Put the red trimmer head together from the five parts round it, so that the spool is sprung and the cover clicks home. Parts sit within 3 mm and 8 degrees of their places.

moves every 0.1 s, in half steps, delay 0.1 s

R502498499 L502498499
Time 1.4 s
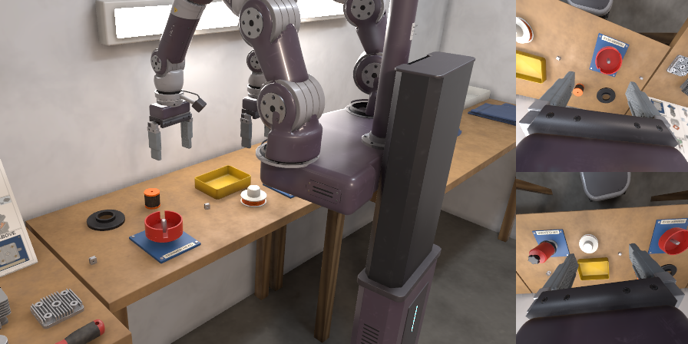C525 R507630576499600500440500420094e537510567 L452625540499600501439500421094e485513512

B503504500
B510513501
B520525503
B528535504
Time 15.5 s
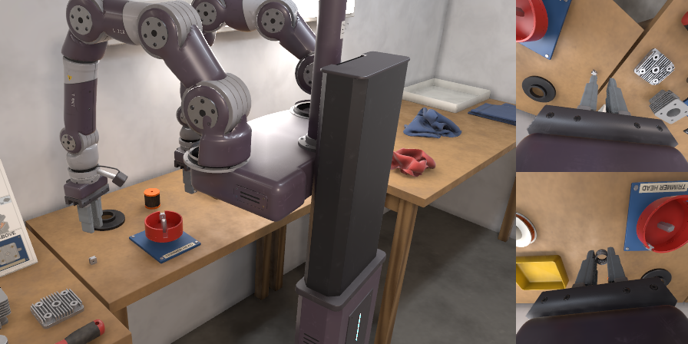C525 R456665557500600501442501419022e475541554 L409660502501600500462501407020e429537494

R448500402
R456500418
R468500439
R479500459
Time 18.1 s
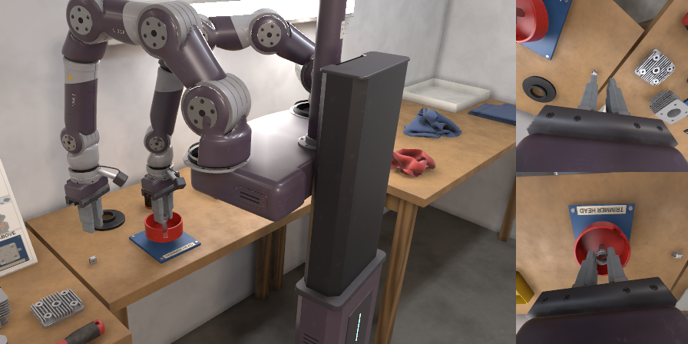C525 R445675536500600501442501419022e470553538 L409660502501600500462501407020e429537494

R503534501
R503524501
R503514501
R503506501500500500511
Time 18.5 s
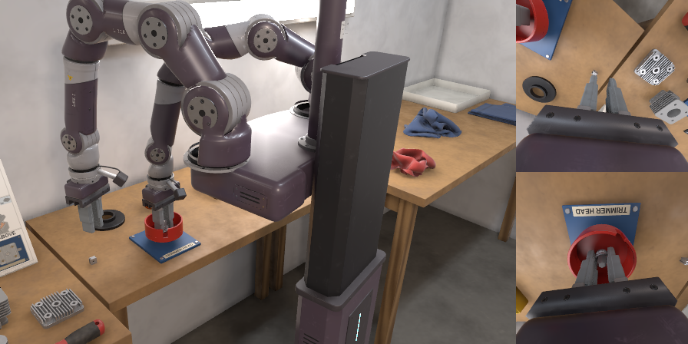C525 R445681536500600500442501419022e469559538 L409660502501600500462501407020e429537494

R503502501
hold
R503498501
hold
hold
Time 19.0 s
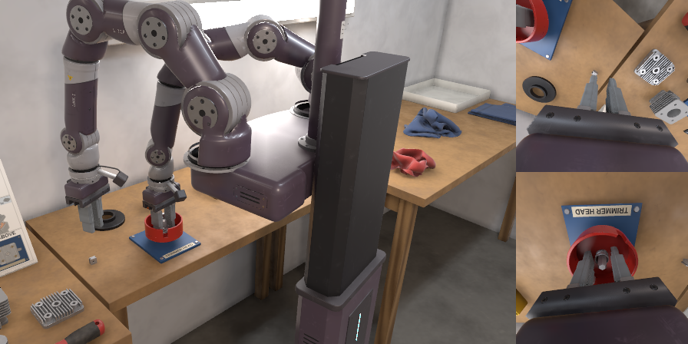C525 R445681537500600500442501419033e469559538 L409660502501600500462501407020e429537494

R503478501
R502456499 L503500501500498500514
R502434499500498500500 L501506504500484500500
R504424502500494500531 L497514507498466501500
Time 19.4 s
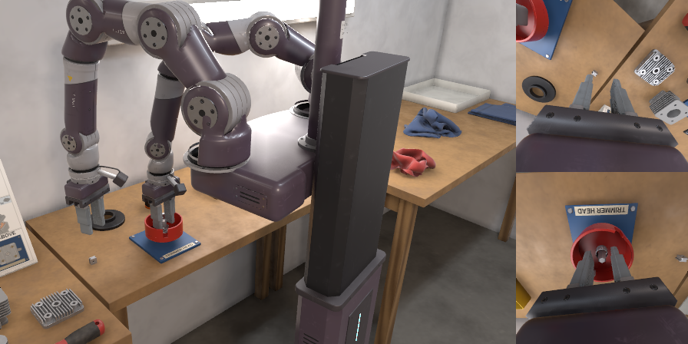C525 R445673536500600500442500418033e471551538 L409661503501600501467501406034e428537495

R508434509500490500500 L493522512498446501500
R520454518500486500500 L490530517499432503500
R540478541499480498500 L488536518499422503500
R558494560499476498500 L487536516498420501500
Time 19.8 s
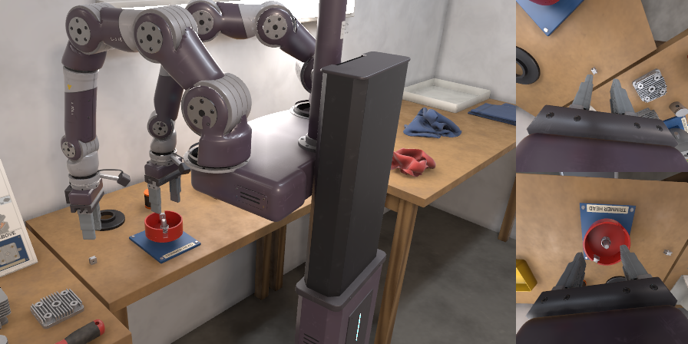C525 R451663543500600500453500412064e474541542 L406669506500600500522500402034e426544497

R574500576500472500500 L490530517498428501500
R584502583500470500500 L493526515501438502500
R587502586500470500500 L495520511501452502500
R587502588502468499500 L496512505501468502500
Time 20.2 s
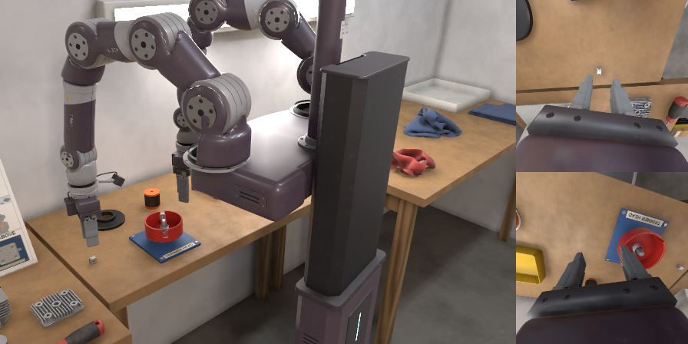C525 R466663558499600500471500404064e479538556 L404674509500600500558500418034e424551500

R587502588500468500500e545500583 L499504503500484500500e492508506
R586502587500468500500
R581500587500468500500
R581500587502470499500
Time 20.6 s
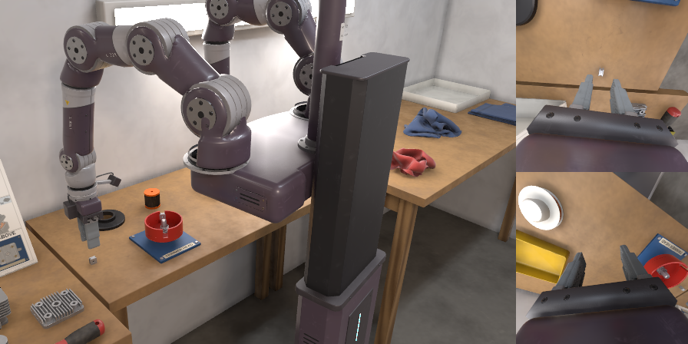C525 R484664577499600499495499400064e490538575 L404675509501600500564500423034e423551500

R580500586502470499500
R576502583502470499500
R564508573502474499500
R548516557502478499500
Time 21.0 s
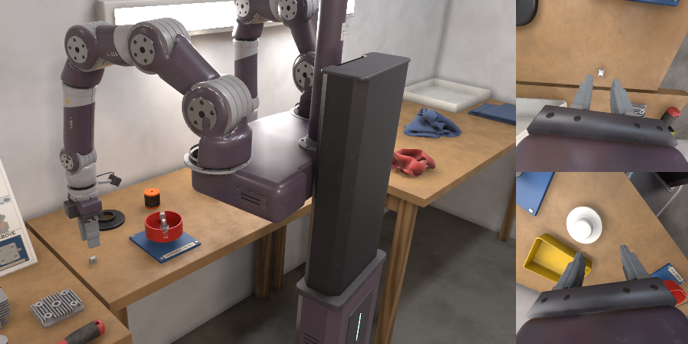C525 R500666594499600499517499401064e506539589 L404675509501600500563500423034e423552500

R533520538502484496500
R521520524503490498500
R511512512
hold
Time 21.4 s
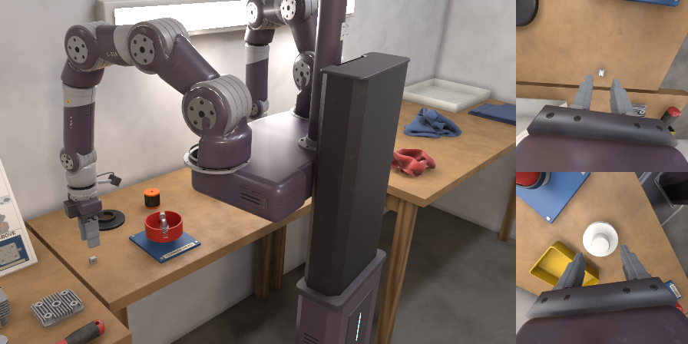C525 R506670600500600500525500403064e511544593 L404675509501600500563500423034e423551500

hold
R500498500500500500500
hold
hold
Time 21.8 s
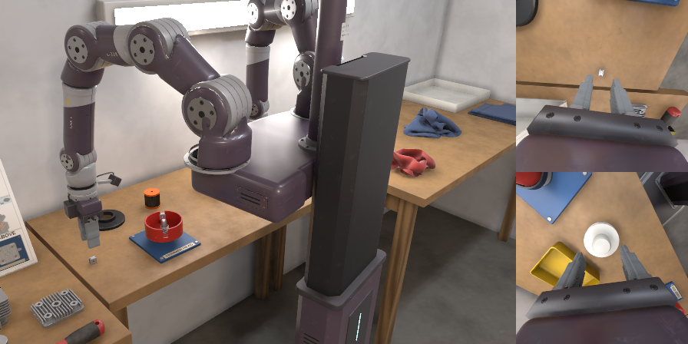C525 R505670600500600500525500403064e510543593 L404675509501600500563500423034e423552500

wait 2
R501498497 L501500497
R501500497
R501500497
hold
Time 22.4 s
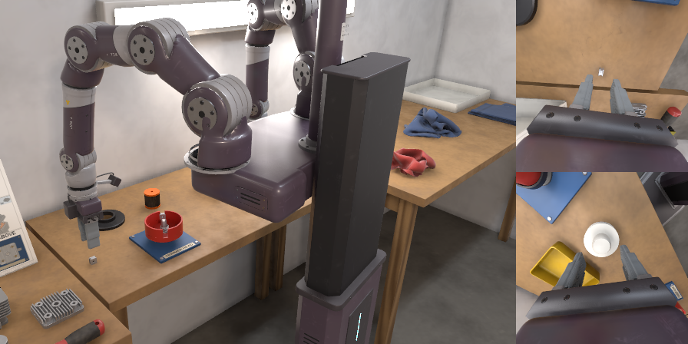C525 R505670600500600500525500403064e510544593 L404675509501600500563500423034e423552500

hold
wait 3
L502518499
L502540499
L501550502
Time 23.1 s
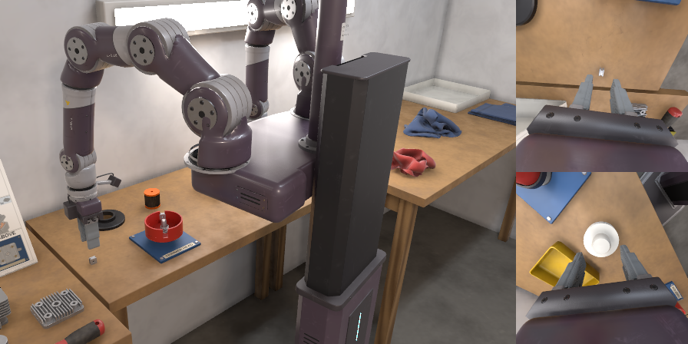C525 R505670600500600500525500403064e510544593 L404679509501600500563499423034e422556500

L501550502499500503500
L502542499
L503532498
L502518499
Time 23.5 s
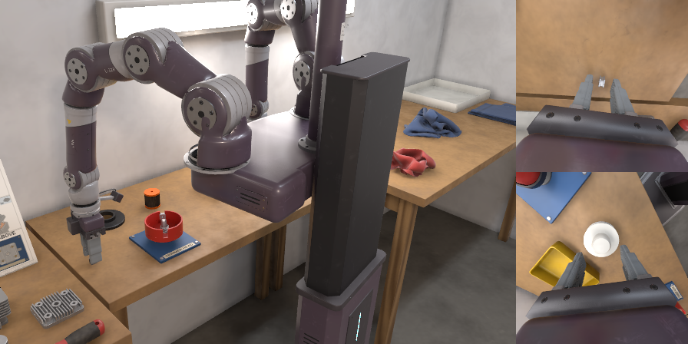C525 R505670600500600500525500403064e510544593 L404689509500600499563500423034e421565501

hold
hold
L502498499500500500466
hold
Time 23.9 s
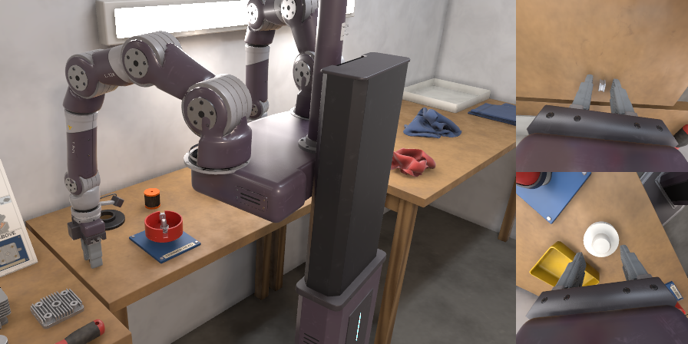C525 R505670600500600500525500403064e510544593 L404690510500600499563500423016e421566502

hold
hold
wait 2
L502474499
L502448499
